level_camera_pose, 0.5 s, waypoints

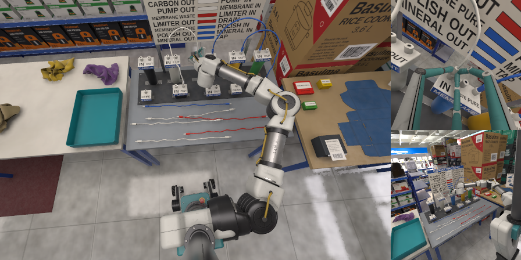R 13 737 777, -13 36 93, 99 -6 16, 5, tips 0 -12 198, 3 7 196, -4 6 197. Base. Camera 1736, 0 93 36, 100 0 0
R503684444487536593599494516005t500500500i500500500m500500500 B500500500

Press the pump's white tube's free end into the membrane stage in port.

R503684444487536593599494515005t500499500i501500500m500501500
